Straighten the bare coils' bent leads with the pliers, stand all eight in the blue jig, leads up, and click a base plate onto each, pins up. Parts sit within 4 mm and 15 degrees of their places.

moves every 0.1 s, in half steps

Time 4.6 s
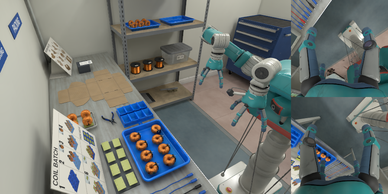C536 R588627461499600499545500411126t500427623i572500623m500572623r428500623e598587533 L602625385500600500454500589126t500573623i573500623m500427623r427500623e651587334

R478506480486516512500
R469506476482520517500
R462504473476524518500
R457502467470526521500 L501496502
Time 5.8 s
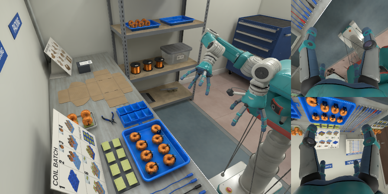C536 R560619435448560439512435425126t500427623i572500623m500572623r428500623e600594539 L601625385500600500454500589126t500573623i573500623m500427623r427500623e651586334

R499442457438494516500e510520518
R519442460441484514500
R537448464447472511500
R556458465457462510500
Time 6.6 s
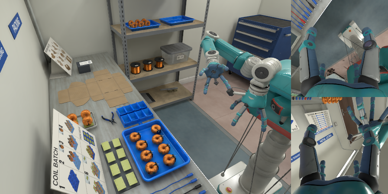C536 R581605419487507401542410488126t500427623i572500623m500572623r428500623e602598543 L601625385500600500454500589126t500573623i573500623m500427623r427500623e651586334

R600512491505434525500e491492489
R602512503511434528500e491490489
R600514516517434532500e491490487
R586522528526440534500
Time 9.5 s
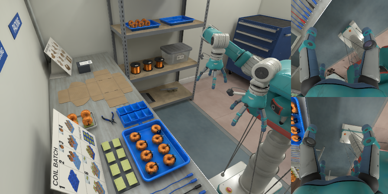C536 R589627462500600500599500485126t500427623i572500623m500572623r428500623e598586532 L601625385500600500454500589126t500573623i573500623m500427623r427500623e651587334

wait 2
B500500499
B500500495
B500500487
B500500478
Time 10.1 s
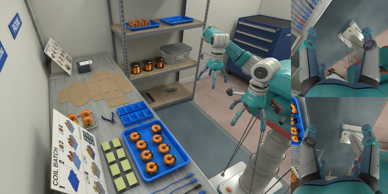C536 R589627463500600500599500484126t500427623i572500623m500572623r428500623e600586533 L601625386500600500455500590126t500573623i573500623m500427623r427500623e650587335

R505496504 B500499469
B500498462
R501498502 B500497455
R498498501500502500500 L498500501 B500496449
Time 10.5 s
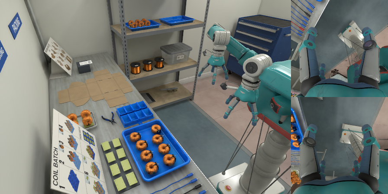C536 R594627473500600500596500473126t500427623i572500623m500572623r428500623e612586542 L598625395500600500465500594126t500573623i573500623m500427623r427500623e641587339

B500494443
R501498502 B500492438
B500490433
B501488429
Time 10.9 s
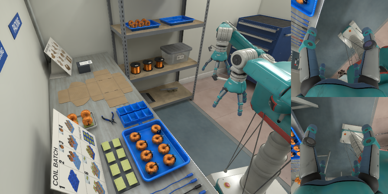C536 R604627489500600500590500455126t500427623i572500623m500572623r428500623e634586553 L593625412500600500483500599126t500573623i573500623m500427623r427500623e625587348

L499498503 B501486425
B501484423
B502481420
R501498502 B503479417
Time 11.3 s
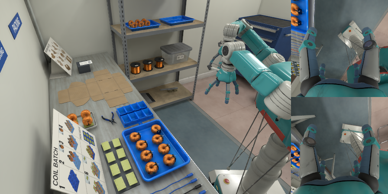C536 R621627506500600500577500436126t500427623i572500623m500572623r428500623e665586562 L592625434500600500506500600126t500573623i573500623m500427623r427500623e609587365

R501498502 B504476419
B504473426
B505471430
B504468433
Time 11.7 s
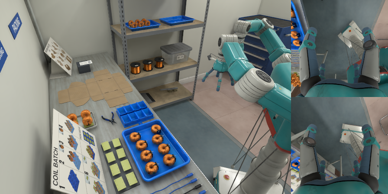C536 R642627520500600500557500418126t500427623i572500623m500572623r428500623e699586563 L595625458500600500532500595126t500573623i573500623m500427623r427500623e594587387

B504466436
B503463441
B503461446
B502458456
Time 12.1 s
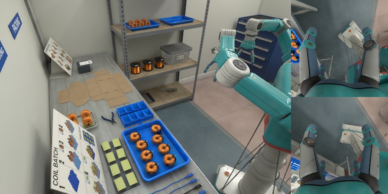C536 R662627529500600500537500407126t500427623i572500623m500572623r428500623e728586557 L603625479500600500553500585126t500573623i573500623m500427623r427500623e585587410

R498498501 B502456460
B501454465
B501452472
B500451477
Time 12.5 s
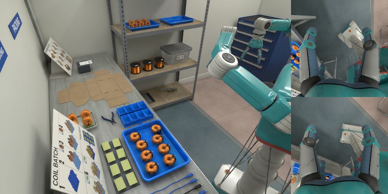C536 R676627532500600500522500403126t500427623i572500623m500572623r428500623e745586549 L609625492500600500565500576126t500573623i573500623m500427623r427500623e581587426

B500449483
L499496498 B499448492
B498447495
B497446501
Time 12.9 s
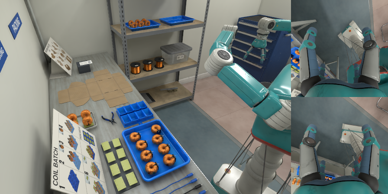C536 R681627533500600500517500401126t500427623i572500623m500572623r428500623e750586546 L612625496500600500569500572126t500573623i573500623m500427623r427500623e580587432

B500446501
R499498498 B507446500
B517446511
R493500504500498500500 B526447519
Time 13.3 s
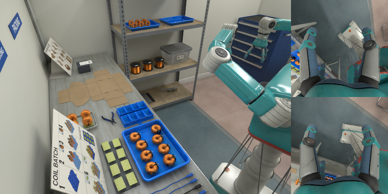C536 R682627536500600500513500401126t500427623i572500623m500572623r428500623e751586547 L612625501500600500572500569126t500573623i573500623m500427623r427500623e577587439

B534448521
B542448521
B550449521
B556450522
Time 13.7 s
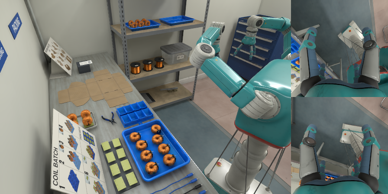C536 R670627547500600500514500401126t500427623i572500623m500572623r428500623e738586561 L601625513500600500572500569126t500573623i573500623m500427623r427500623e564587453

B561451522
B565452522
B566454522
L501498497 B567455522
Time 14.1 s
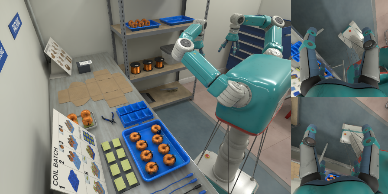C536 R648627570500600500514500401126t500427623i572500623m500572623r428500623e718586581 L578625536500600500572500569126t500573623i573500623m500427623r427500623e544587474

B566456522
B564457522
B560458522
B556459523
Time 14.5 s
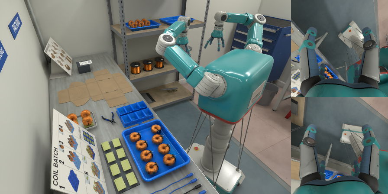C536 R631627588500600500514500401126t500427623i572500623m500572623r428500623e699586601 L561625554500600500572500569126t500573623i573500623m500427623r427500623e524587494

B548460523
L503496496 B541460523
B532461523
B523461524
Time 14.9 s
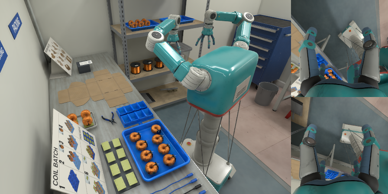C536 R615627604500600500513500401126t500427623i572500623m500572623r428500623e686586614 L545625570500600500572500569126t500573623i573500623m500427623r427500623e511587507

B513461524
hold
hold
hold
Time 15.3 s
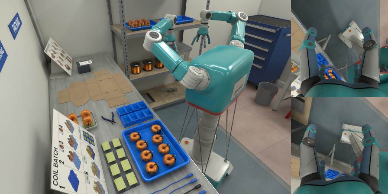C536 R608627606500600500518500402126t500427623i572500623m500572623r428500623e678586621 L540625569500600500569500573126t500573623i573500623m500427623r427500623e508587505

hold
hold
hold
hold
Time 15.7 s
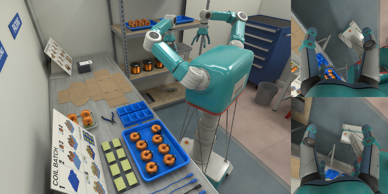C536 R608627606500600500518500402126t500427623i572500623m500572623r428500623e679586620 L540625570500600500569500572126t500573623i573500623m500427623r427500623e508587506

L504496498
hold
hold
B500500501
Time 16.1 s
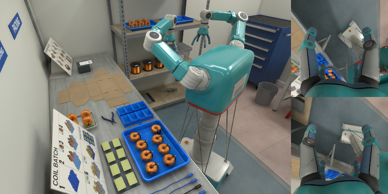C536 R609627606500600500518500402126t500427623i572500623m500572623r428500623e679586620 L540625570500600500569500572126t500573623i573500623m500427623r427500623e508587506

B501500505
B499500510
B499500517
B501500530
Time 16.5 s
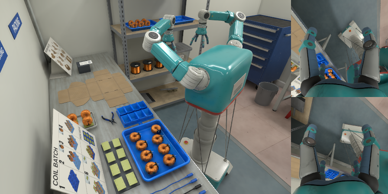C536 R606627607500600500520500402126t500427623i572500623m500572623r428500623e675586622 L538625569500600500568500574126t500573623i573500623m500427623r427500623e508587504

B502501541
L496500500 B503502550
R497498499 B505503555
L501498497 B507505558
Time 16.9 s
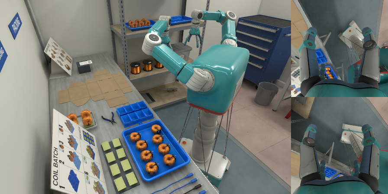C536 R591627607500600500533500405126t500427623i572500623m500572623r428500623e657586631 L529625560500600500557500582126t500573623i573500623m500427623r427500623e507587492

B508507562
L497498499 B509509567
B510511568
B510513566
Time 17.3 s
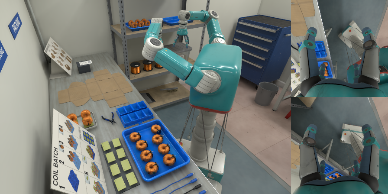C536 R565627603500600500552500415126t500427623i572500623m500572623r428500623e625586642 L515625544500600500538500592126t500573623i573500623m500427623r427500623e508587473

B510515565
R500498500 B510518566
L499498498 B511521565
B511523564
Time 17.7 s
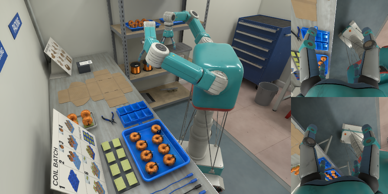C536 R537627593500600500572500430126t500427623i572500623m500572623r428500623e586586645 L503625523500600500514500599126t500573623i573500623m500427623r427500623e514587453

B511525563
R502498499 B511528561
B510531558
B509533558
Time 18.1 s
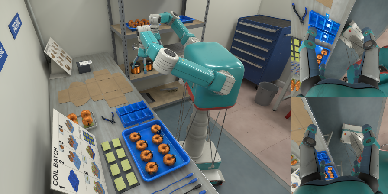C536 R512627576500600500586500450126t500427623i572500623m500572623r428500623e546586638 L496625500500600500490500599126t500573623i573500623m500427623r427500623e523587435

B508535554
B508538550
B507540545
B506542540
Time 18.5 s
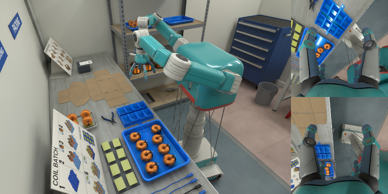C536 R495627559500600500594500467126t500427623i572500623m500572623r428500623e513586625 L494625482500600500471500596126t500573623i573500623m500427623r427500623e534587421

B505544533
B503547527
B502548521
B501550513
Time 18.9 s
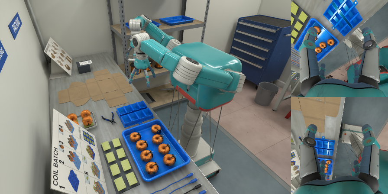C536 R482627541500600500599500484126t500427623i572500623m500572623r428500623e492586612 L494625465500600500455500589126t500573623i573500623m500427623r427500623e543587413

R504498503 B500551506
B500552503
B499552506
R502496499
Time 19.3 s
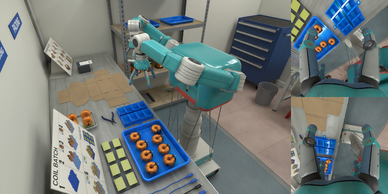C536 R481627540500600500599500485126t500427623i572500623m500572623r428500623e491586611 L494625464500600500455500589126t500573623i573500623m500427623r427500623e544587413

hold
hold
hold
hold
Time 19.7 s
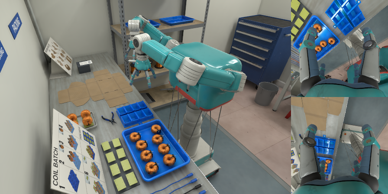C536 R481627538500600500599500487126t500427623i572500623m500572623r428500623e489586610 L495625462500600500453500588126t500573623i573500623m500427623r427500623e546587412

hold
hold
hold
hold
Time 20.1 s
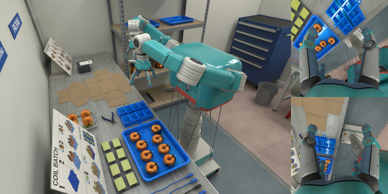C536 R481627539500600500599500487126t500427623i572500623m500572623r428500623e489586610 L495625462500600500453500588126t500573623i573500623m500427623r427500623e546587412

hold
R504498503 L504498503 B500500501
R503510501e489528497 L503510501e496520497
R502528499e477558492 L501528497e494542494
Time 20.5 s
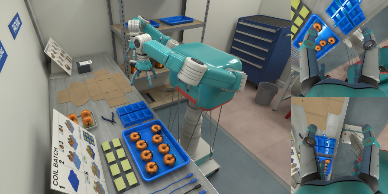C536 R482628538500600500599500488126t500427623i572500623m500572623r428500623e488588609 L496626462499600500452500588126t500573623i573500623m500427623r427500623e547588412

R499544503e478576498 L497546504e490556499
R501552506499502498500e481576499 L496550505e488558500
R507546505e483568498 L505544504500502500500e491554496
R504538500500500500500e483560494 L505538502e493548495
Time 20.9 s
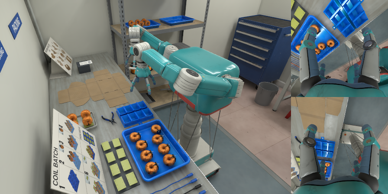C536 R482638540500600500599500486126t500427623i572500623m500572623r428500623e485603609 L495637463500600500453500588126t500573623i573500623m500427623r427500623e544600411

R498534496e483558489 L501534497e494544494
R498524496500498500500e481558486 L501524497500498500500e495540496
Re484540488 L504506500e497524499
R505498502
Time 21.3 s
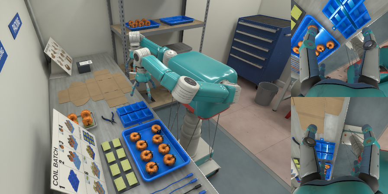C536 R481644539500600500599500487126t500427623i572500623m500572623r428500623e481615607 L495642462500600500453500588126t500573623i573500623m500427623r427500623e542608411

hold
hold
hold
R490508482 L505510479500496500500t500495500i495500500m500505500r505500500e514492481
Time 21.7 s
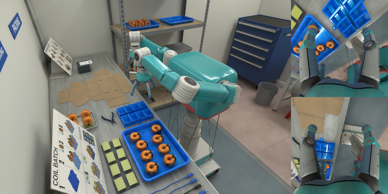C536 R481644539500600500599500487126t500427623i572500623m500572623r428500623e481615607 L495642462500600500453500588126t500573623i573500623m500427623r427500623e543608411

R479520461 L508520452500490500500t500488500i488500500m500512500r512500500e526490460
R466532439 L509530426500482500500t500488500i488500500m500512500r512500500e532508441
R458540427e462512436 L511540412500478500500t500490500i489500500m500511500r511500500
R453544423501502502500e464514431 L511544405500478500500t500494500i489500500m500511500r511500500
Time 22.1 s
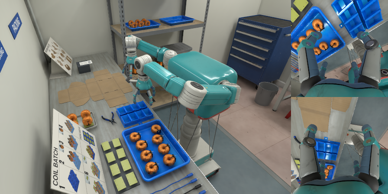C536 R474650527501600500599499487126t500427623i572500623m500572623r428500623e474618596 L496649448500600500443500582106t500560623i560500623m500440623r440500623e549609399

R452542421501502502500e466520425 L515542403500478500500t500495500i489500500m500511500r511500500
R451544420e468526422 L513542404498478501500t500495500i489500500m500511500r511500500
R451544420e474526423 L512544402497478499500t500494500i489500500m500511500r511500500
R454544420 L512542402499478498500t500493500i496500500m500504500r504500500
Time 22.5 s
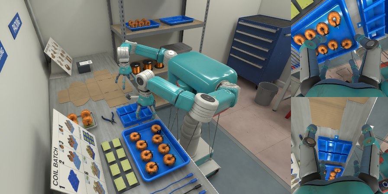C536 R464660510501600500599500486126t500427623i572500623m500572623r428500623e467623580 L499658427500600500430500572087t500553624i547500623m500453624r453500623e558615386

R455544422 L513542404500476500500t500492500i495500500m500505500r505500500
R455544422 L513544404500476500500t500491500i496500500m500504500r504500500
R453542423 L514544405500478500500t500499500i492500499m500508499r508500499
R452542421499502503500 L513542404500478500500t500483497i470500492m500530492r530500492
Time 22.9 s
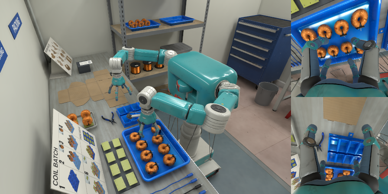C536 R453670493501600500599499486126t500427623i572500623m500572623r428500623e464628563 L501668406500600500419500559072t500544624i541500623m500459623r459500623e568621377

R452542421 L513542404498478501500t500496499i495500499m500505499r505500499
R456540424 L512542406498478501500t500499500i507500501m500493501r493500501
R458538427 L512540411500478500500i515500503m500485503r485500503
R463532438 L509534422500482500500
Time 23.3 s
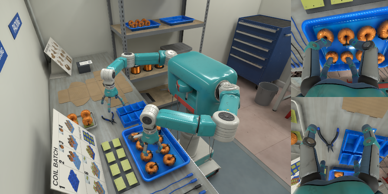C536 R443679476501600500599499485126t500427623i572500623m500572623r428500623e466633544 L504678386500600500410500544064t500540623i538500623m500462623r462500623e575626372

R467526449 L508526436500486500500
R477516467 L505516456498490501500
R487510480 L505510472498492501500
R494502489 L504504486
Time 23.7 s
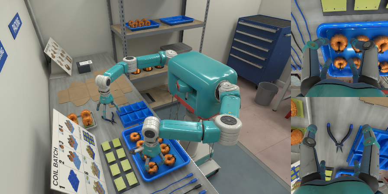C536 R438684467500600500599500485126t500427623i572500623m500572623r428500623e471635532 L505683375500600500407500536068t500541623i541500623m500459623r459500623e577628371

hold
hold
hold
hold
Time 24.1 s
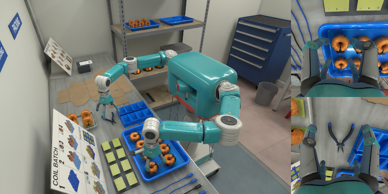C536 R438684467500600500599500485126t500427623i572500623m500572623r428500623e471635531 L505683374500600500407500536068t500541623i541500623m500459623r459500623e578628371

hold
L502494504
hold
hold
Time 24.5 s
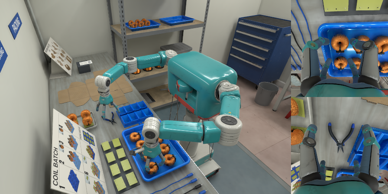C536 R438684467500600500599500485126t500427623i572500623m500572623r428500623e471635531 L505683375500600500407500536068t500541623i541500623m500459623r459500623e578628371

L501496502
hold
Rm500497500r503500500
Rm500491502r509500502
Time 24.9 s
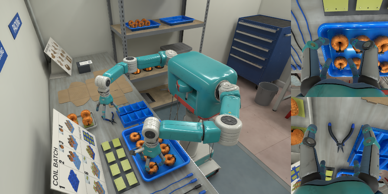C536 R438684467500600500599500485126t500427623i572500623m500572623r428500623e471635531 L505683375500600500407500536068t500541623i541500623m500459623r459500623e578628371

Rm500491502r509500502
Rm500490501r510500501
Rm500492500r508500500
Rm500492500r508500500
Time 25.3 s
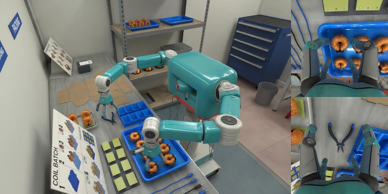C536 R438684467500600500599500485119t500427623i572500623m500560625r440500625e471635531 L505683375500600500407500536068t500541623i541500623m500459623r459500623e578628371

Rm500492499r508500499
Rm500492499r508500499
Rm500492498r508500498
Rm500495499r505500499
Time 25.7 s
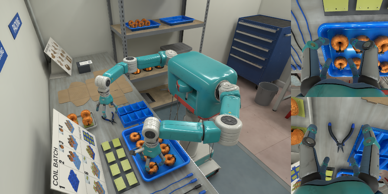C536 R438684467500600500599500485110t500427623i572500623m500550624r450500624e471635531 L505683375500600500407500536068t500541623i541500623m500459623r459500623e578628371

hold
hold
hold
hold
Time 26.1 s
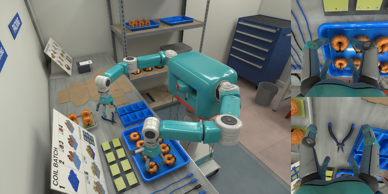C536 R438684467500600500599500485107t500427623i572500623m500548623r452500623e471635531 L505683375500600500407500536068t500541623i541500623m500459623r459500623e578628371

hold
R501496502
hold
hold
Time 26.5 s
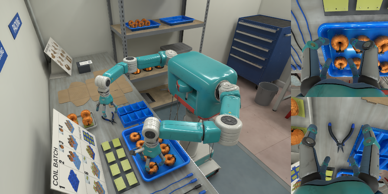C536 R438684467500600500599500485107t500427623i572500623m500548623r452500623e471635531 L505683375500600500407500536068t500541623i541500623m500459623r459500623e578628371

hold
R504516503 L503518501
R506538503 L501538502
R505548504 L501550502
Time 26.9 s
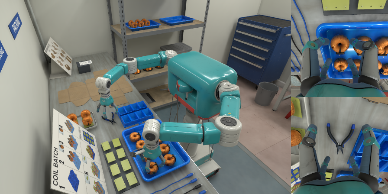C536 R438688467500600500599500485107t500427623i572500623m500548623r452500623e470637532 L505687375500600500407500536068t500541623i541500623m500459623r459500623e578630371

R504546503 L501548502
R503534501501500502500 L502536504
R503522501 L501524502
R501508502 L501510502500500500500
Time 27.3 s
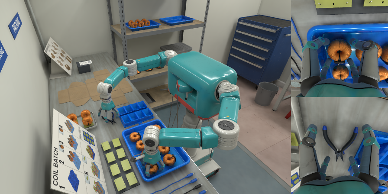C536 R439696467500600500599500485107t500427623i572500623m500548623r452500623e470641532 L505695375500600500407500536068t500541623i541500623m500459623r459500623e577634371

L503502501
hold
hold
Lt500496500i496500500m500504500r504500500
